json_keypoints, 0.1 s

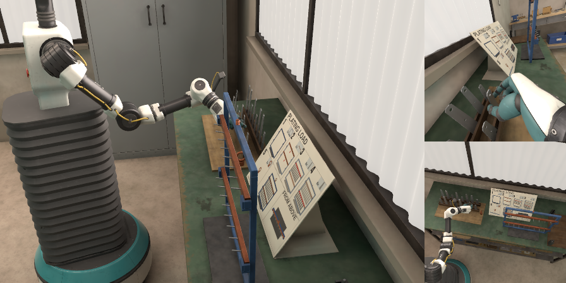R 654 -369 908, 73 -21 -66, -26 -97 2, 9, tips 15 30 125, 16 63 125, 6 44 68, -10 40 60, -22 40 54. Base. Camera 33 -1740 1681, 29 82 -49, 94 -35 -3
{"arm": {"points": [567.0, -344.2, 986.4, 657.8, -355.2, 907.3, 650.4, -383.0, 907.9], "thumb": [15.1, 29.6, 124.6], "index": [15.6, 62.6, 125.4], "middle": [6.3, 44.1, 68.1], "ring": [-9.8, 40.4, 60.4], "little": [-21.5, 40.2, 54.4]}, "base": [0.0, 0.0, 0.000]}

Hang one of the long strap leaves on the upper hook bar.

{"arm": {"points": [563.1, -342.8, 1015.2, 652.8, -358.1, 936.3, 647.7, -377.5, 936.8], "thumb": [15.3, 35.1, 123.4], "index": [16.3, 56.9, 124.2], "middle": [6.3, 44.1, 66.8], "ring": [-9.7, 41.3, 59.5], "little": [-21.4, 40.2, 54.2]}, "base": [0.0, 0.1, 0.000]}
